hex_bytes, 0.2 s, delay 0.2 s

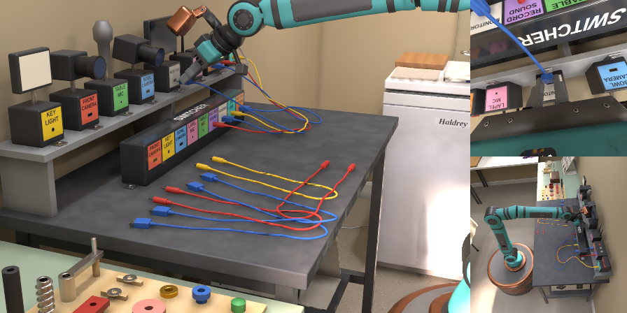R -116 302 1499, -66 70 27, -37 0 -93, 20. Camera 463, 0 32 95, 100 -1 0

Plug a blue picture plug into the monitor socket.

7D4804828800800800FFF
